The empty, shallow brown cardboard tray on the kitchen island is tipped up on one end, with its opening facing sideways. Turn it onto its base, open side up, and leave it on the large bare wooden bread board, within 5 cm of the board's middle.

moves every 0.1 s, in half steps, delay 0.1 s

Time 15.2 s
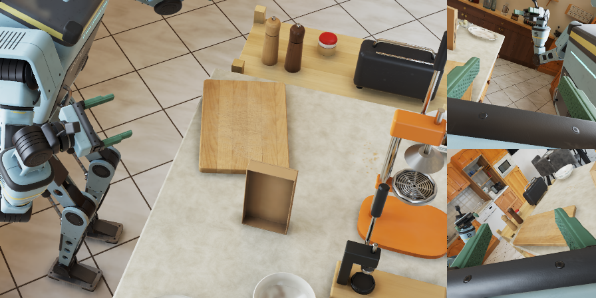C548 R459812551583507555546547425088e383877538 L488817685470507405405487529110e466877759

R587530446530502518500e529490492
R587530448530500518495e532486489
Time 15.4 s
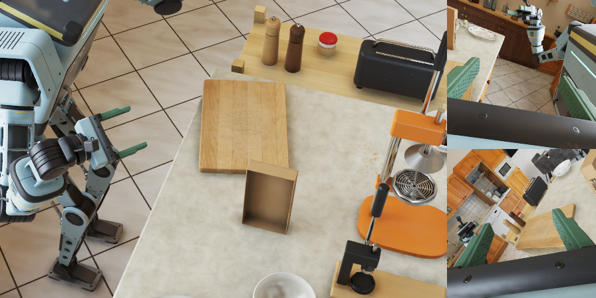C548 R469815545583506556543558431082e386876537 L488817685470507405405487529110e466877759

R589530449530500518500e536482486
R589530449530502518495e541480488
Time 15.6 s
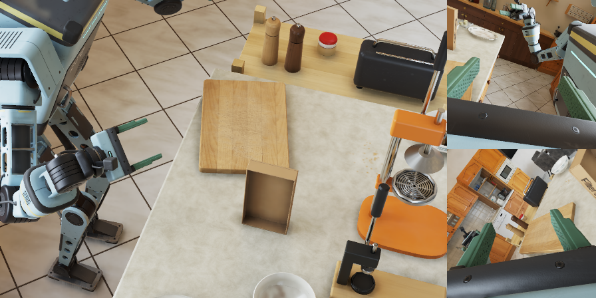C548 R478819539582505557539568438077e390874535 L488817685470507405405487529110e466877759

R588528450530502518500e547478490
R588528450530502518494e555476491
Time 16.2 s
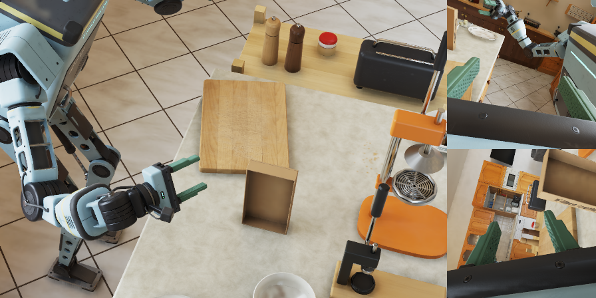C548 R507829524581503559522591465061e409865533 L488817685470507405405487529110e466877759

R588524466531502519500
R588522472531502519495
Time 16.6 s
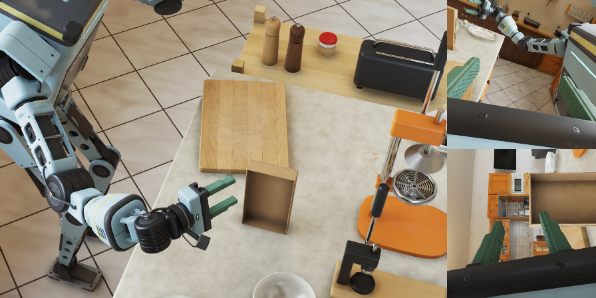C548 R525834518581501559509599487050e425854535 L488817685470507405405487529110e466877759

R560508500522500515500
R544502508517502511500
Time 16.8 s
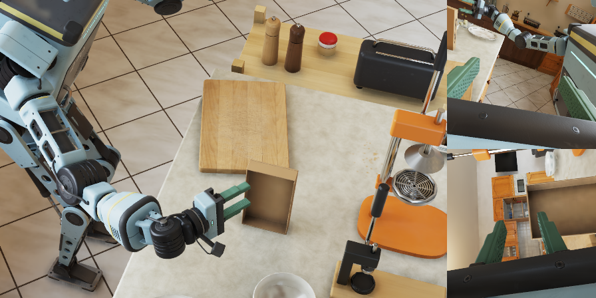C548 R532836518580500559503600495044e432848537 L488817685470507405405487529110e466877759

R525500508510502506500
R509500504
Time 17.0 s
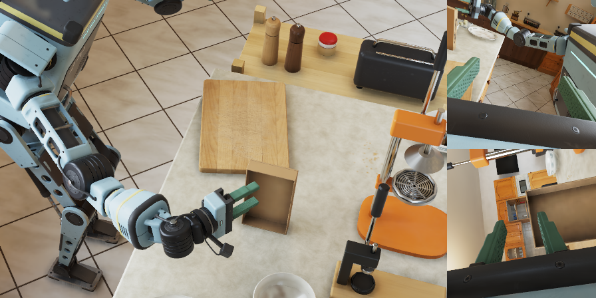C548 R535836519581500559501600500044e434847538 L488817685470507405405487529110e466877759

hold
hold
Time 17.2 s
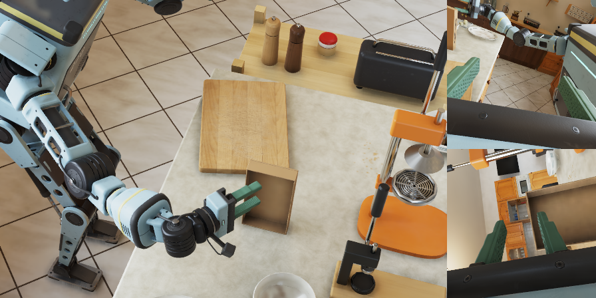C548 R535836519581500559501600500044e434847538 L488817685470507405405487529110e466877759

R501500503
R510502519
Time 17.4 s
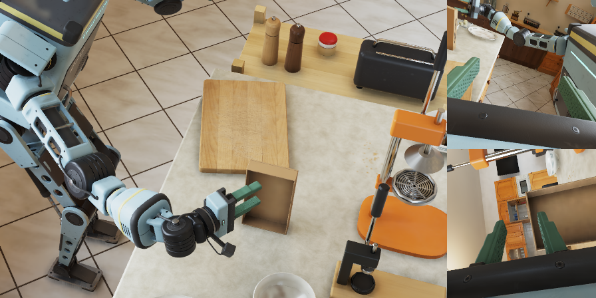C548 R535836519581500559501600500044e434847538 L488817685470507405405487529110e466877759

R520506538
R525510551
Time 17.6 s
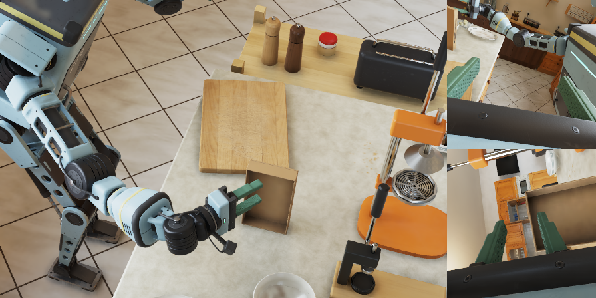C548 R537836523581500559500600500044e434850540 L488817685470507405405487529110e466877759

R526510555e510532525
R524508554e511528526
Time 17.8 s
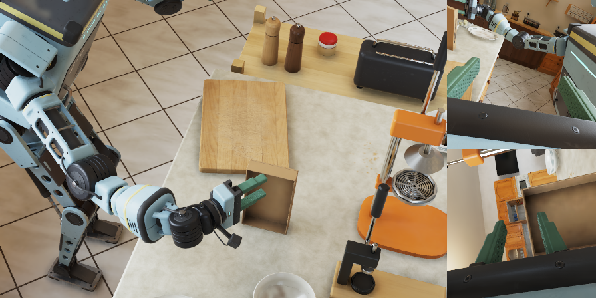C548 R540837529581500559500600500044e435853542 L488817685470507405405487529110e466877759

R522504547e509522521
R518502537
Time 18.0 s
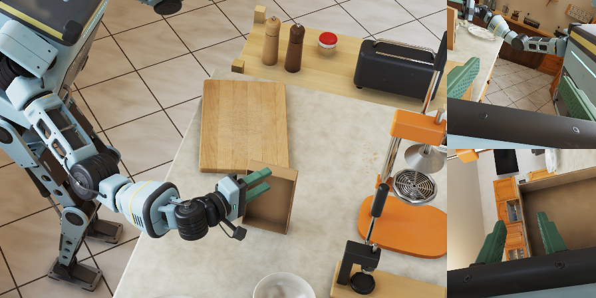C548 R542838534581500559501600500044e436855544 L488817685470507405405487529110e466877759

R514502531502500501484
R511500521500500500500
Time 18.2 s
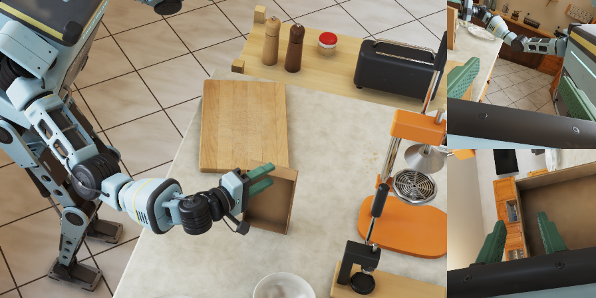C548 R544838538581500559500600500042e437857546 L488817685470507405405487529110e466877759

R508500514
hold
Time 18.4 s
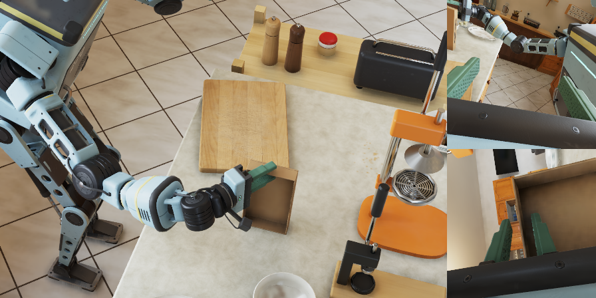C548 R545838539581500559500600500028e437857546 L488817685470507405405487529110e466877759

hold
R500500500500500500472
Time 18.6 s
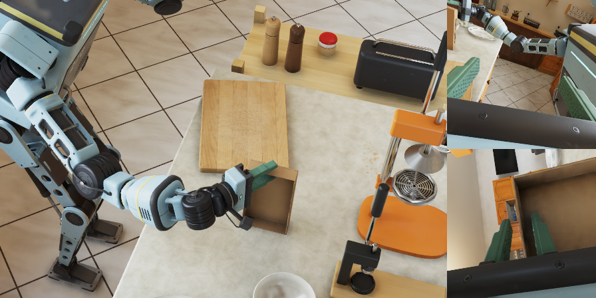C548 R545838539581500559500600500028e437857546 L488817685470507405405487529110e466877759

hold
hold
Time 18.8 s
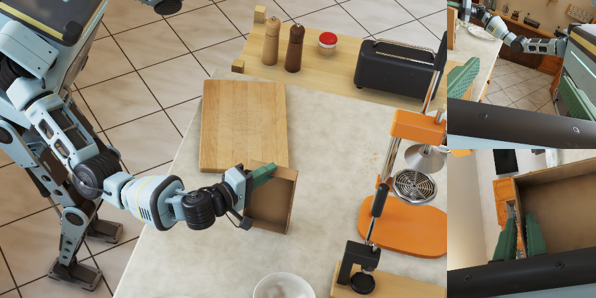C548 R545838540581500559500600500003e437857546 L488817685470507405405487529110e466877759

hold
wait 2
R498474510497500501500
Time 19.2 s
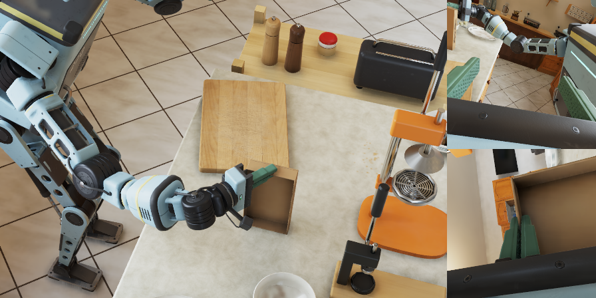C548 R545838540581500559500600500002e437857546 L488817685470507405405487529110e466877759

R497450525493498502500
R494438554480496501500
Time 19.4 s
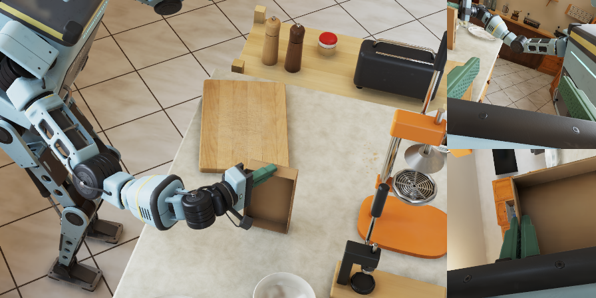C548 R545835541581501559500600498002e437856545 L488817685470507405405487529110e466877759

R492446583471494502500
R491460601465494501500
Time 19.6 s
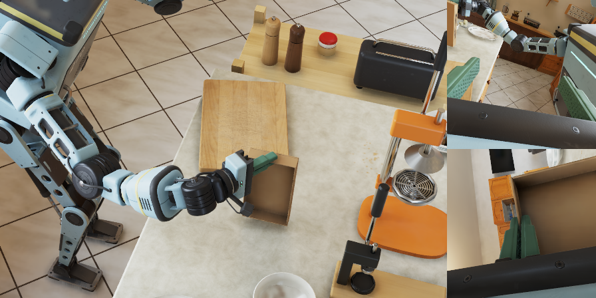C548 R544828548580507560499599489002e437855545 L488817685470507405405487529110e466877759

R489474605463494501500e506498502
R488490607463492503500
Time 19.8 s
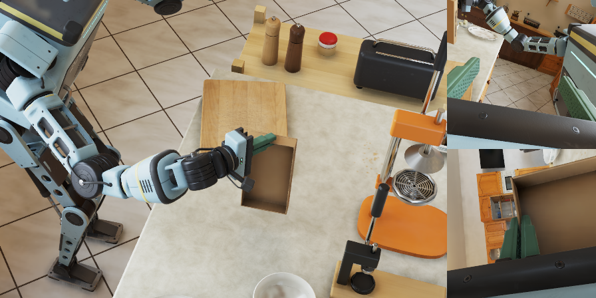C548 R544825559579516560499597476002e437855545 L488817685470507405405487529110e466877759

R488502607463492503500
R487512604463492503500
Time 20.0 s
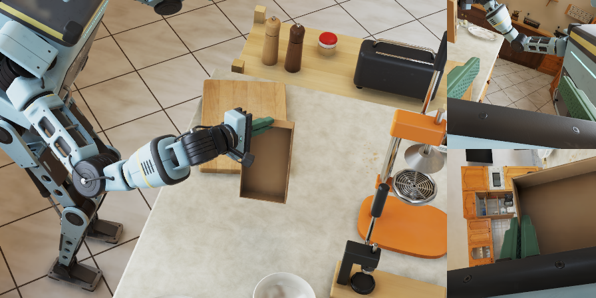C548 R543824570577525559498593463002e438854545 L488817685470507405405487529110e466877759

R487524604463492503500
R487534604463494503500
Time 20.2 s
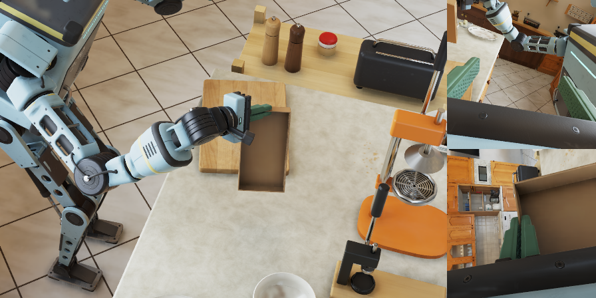C548 R541826582575534557498586450002e439853546 L488817685470507405405487529110e466877759

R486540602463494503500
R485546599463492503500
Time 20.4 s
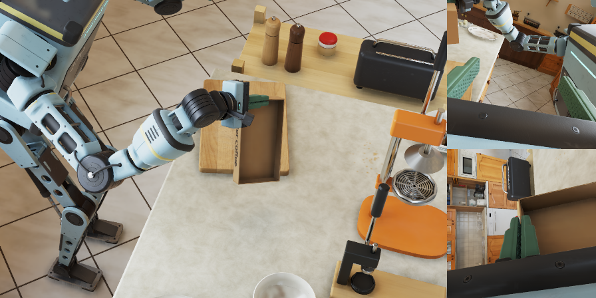C548 R540830593573543553499579438000e441853548 L488817685470507405405487529110e466877759

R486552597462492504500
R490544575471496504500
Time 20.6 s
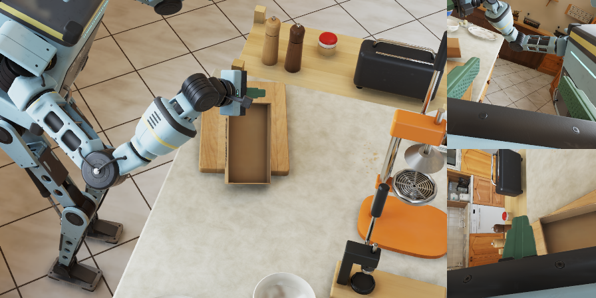C548 R539835603571551549500569428000e444852551 L488817685470507405405487529110e466877759

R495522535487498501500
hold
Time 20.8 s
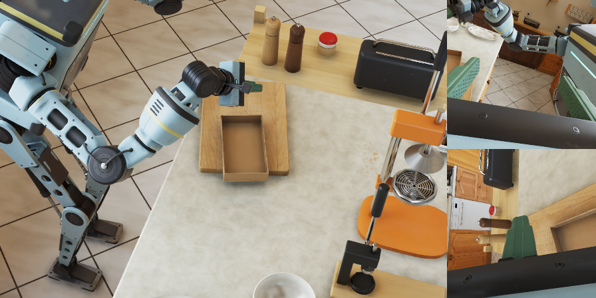C548 R538839611570556544500562421000e446852553 L488817685470507405405487529110e466877759

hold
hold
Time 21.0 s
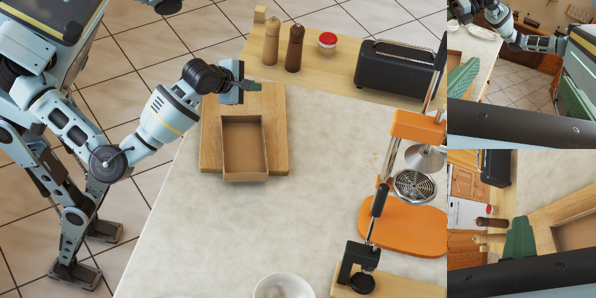C548 R538839610570556544500562421000e446852553 L488817685470507405405487529110e466877759

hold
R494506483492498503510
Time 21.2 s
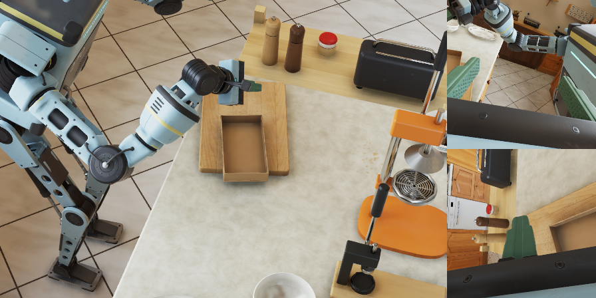C548 R538839610570556544500562421000e446852553 L488817685470507405405487529110e466877759

R487512461484496509513
R484518442475494514500
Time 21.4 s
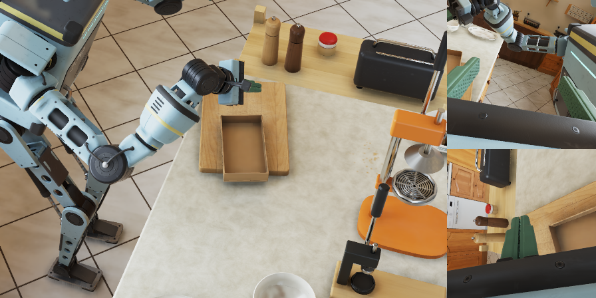C548 R537840608568559543500559419013e445851550 L488817685470507405405487529110e466877759

R481524433470492516506
R479526427470492516500
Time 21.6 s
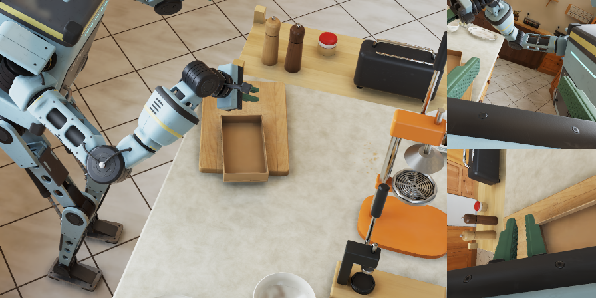C548 R535842601564567538499550414019e444847547 L488817685470507405405487529110e466877759

R479528427469492518506
R480530430467490517500
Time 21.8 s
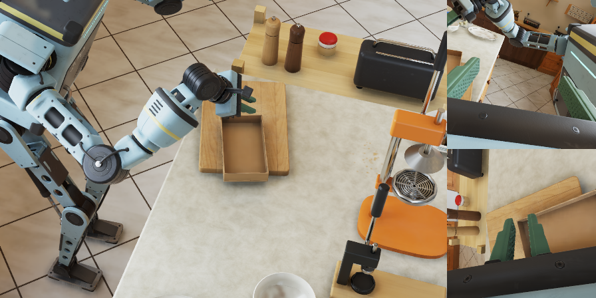C548 R532845593558574532499541409025e442844545 L488817685470507405405487529110e466877759

R484532431467492517506
R487538435469492518500
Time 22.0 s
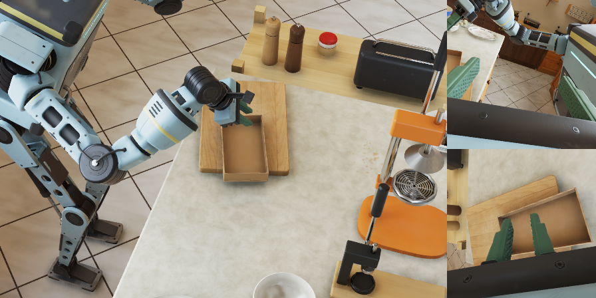C548 R530848586552582525500529404031e441842543 L488817685470507405405487529110e466877759

R492542439469492518507
R497550447470492516500
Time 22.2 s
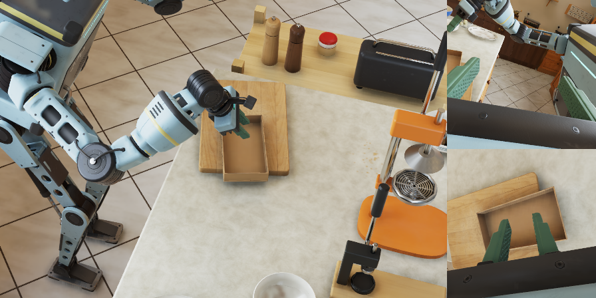C548 R529852579546587517502518402037e441840542 L488817685470507405405487529110e466877759

R503554458473494513506
R508548475481496510500
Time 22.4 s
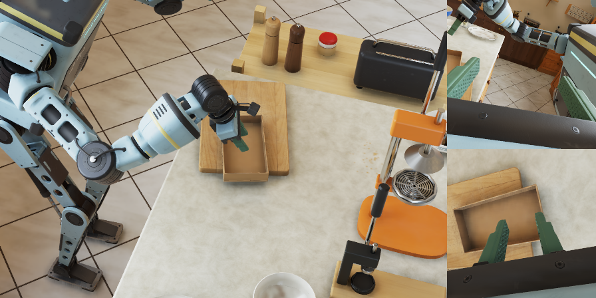C548 R529858573540591509504508400044e442840542 L488817685470507405405487529110e466877759

R510540487486498508500
R506524496
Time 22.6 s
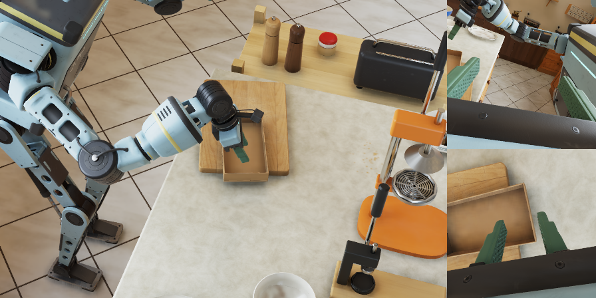C548 R529863571537593504505502400044e443840543 L488817685470507405405487529110e466877759

hold
hold
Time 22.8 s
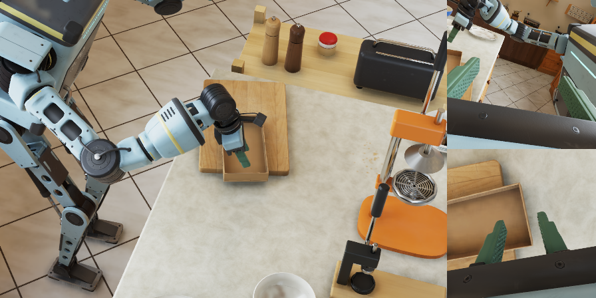C548 R530865571536593502505500400044e443840543 L488817685470507405405487529110e466877759

hold
R505526498
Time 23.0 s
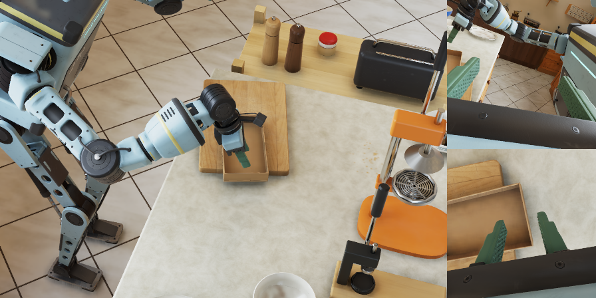C548 R530865571536593502505500400044e443840543 L488817685470507405405487529110e466877759

R508554495
R508566497
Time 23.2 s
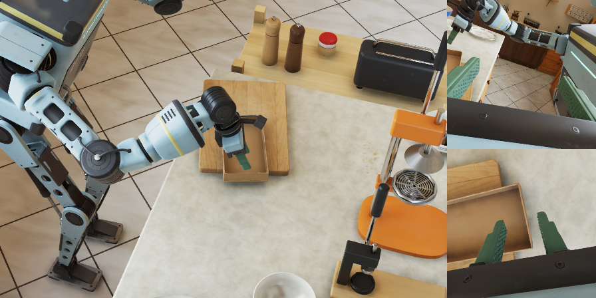C548 R531871570536593502505500400044e442843544 L488817685470507405405487529110e466877759

R508562497
R505552498
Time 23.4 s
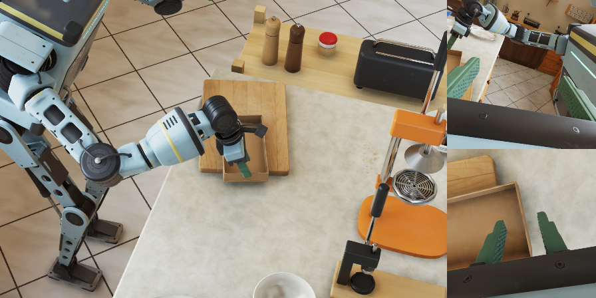C548 R532877570536593502505500400044e441845544 L488817685470507405405487529110e466877759

R504542500500500500483
R504528500
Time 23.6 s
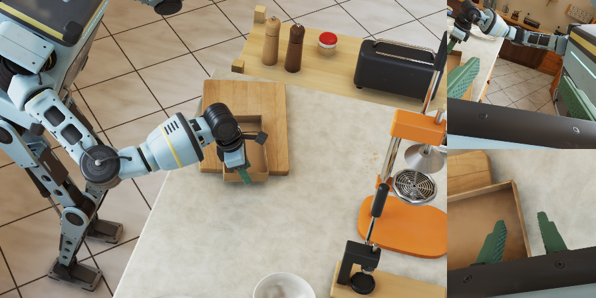C548 R532882570536593502505500400036e441847545 L488817685470507405405487529110e466877759

R504520500
hold
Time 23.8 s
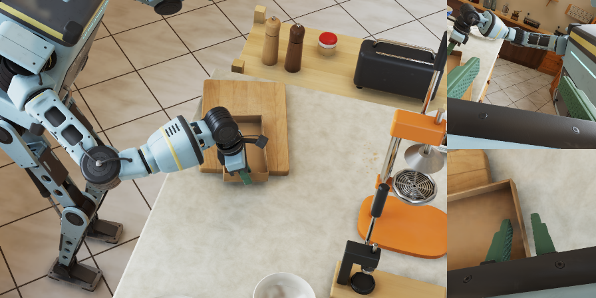C548 R533884570536593502505500400027e441848545 L488817685470507405405487529110e466877759

hold
hold
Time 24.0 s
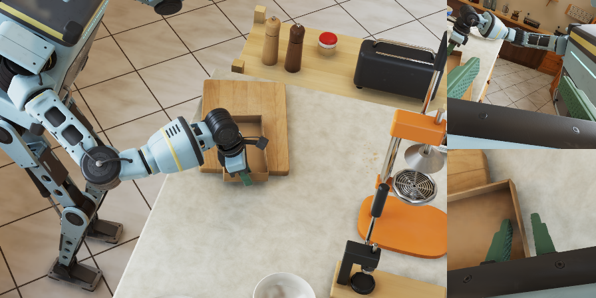C548 R533884570536593502505500400027e441848545 L488817685470507405405487529110e466877759

R498500499500500500473
hold
R500500500
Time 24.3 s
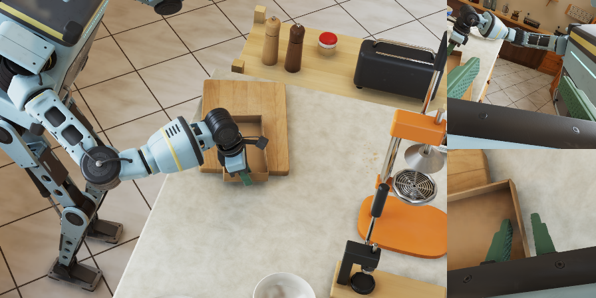C548 R532884570536593502505500400019e441848545 L488817685470507405405487529110e466877759

hold
hold
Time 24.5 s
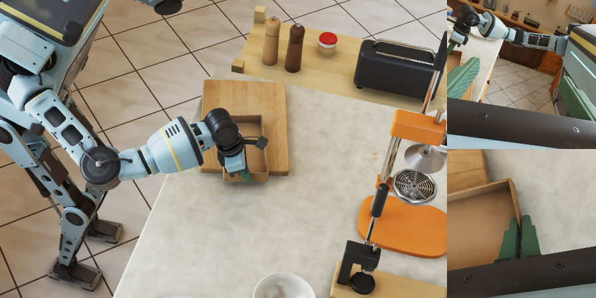C548 R532884570536593502505500400003e441848545 L488817685470507405405487529110e466877759

hold
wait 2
R500478504
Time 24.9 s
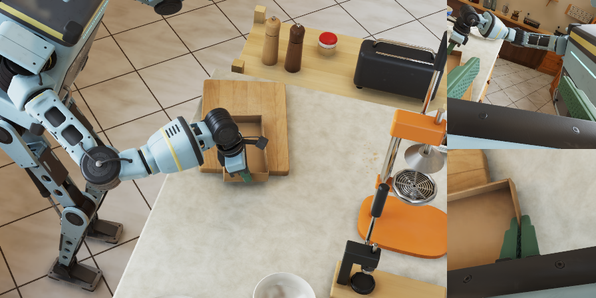C548 R532884570536593502505500400002e441848545 L488817685470507405405487529110e466877759

R499456513
R500446534500502500500
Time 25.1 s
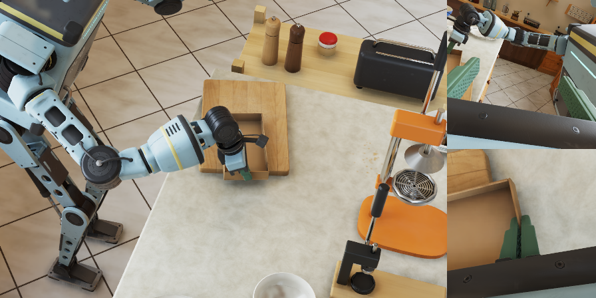C548 R532880571536593502505500400002e442846545 L488817685470507405405487529110e467877759

R497454557502504501500
R496474576502506501500
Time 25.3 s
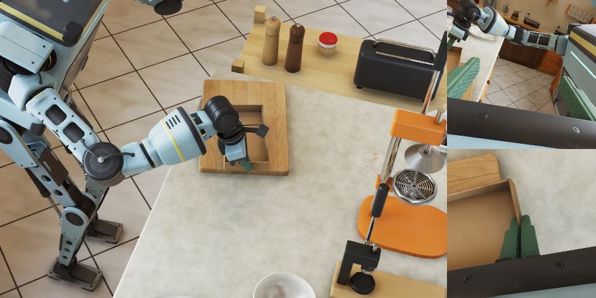C548 R532875577536593501504500400002e444845547 L488817685470507405405487529110e466877759

R496500582502506501500
R498518577500504500500
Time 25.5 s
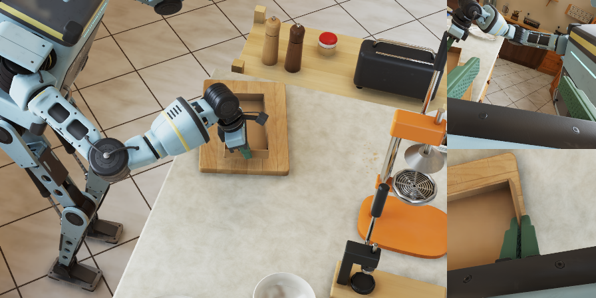C548 R532874586536593501501500400002e447845550 L488817685470507405405487529110e466877759

R498524566501504498500
R497524552503504499500
